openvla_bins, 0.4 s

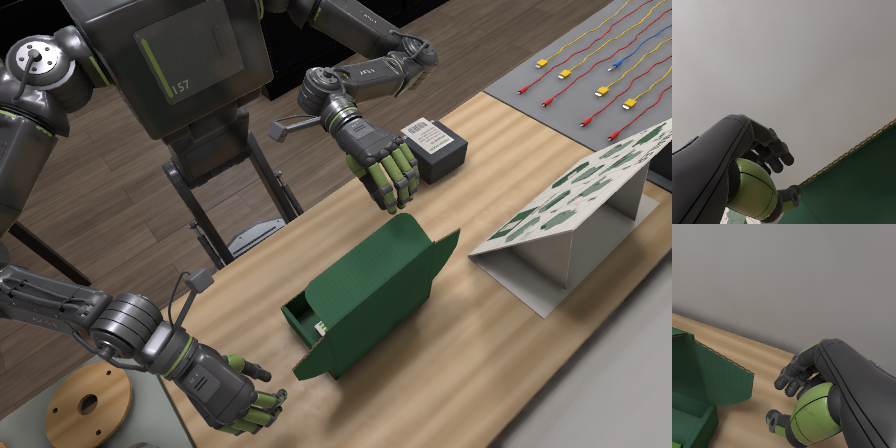R -97 242 614, 48 35 81, 59 56 -59, 23, tips 15 28 124, 21 66 125, 4 66 125, -13 66 122, -27 68 109. L 81 -33 650, 43 86 28, -36 -12 92, 22, tips 15 -29 124, 21 -66 125, 4 -66 125, -13 -66 121, -27 -68 109. Base. Camera 807, -10 -58 -81

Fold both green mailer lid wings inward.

128 128 128 128 128 128 59 128 128 128 128 128 128 128 128 128 128 128 128 128 128 128 192 109 144 164 100 163 60 128 128 128 128 128 128 128 128 128 128 128 128 128 128 128 128 128 128
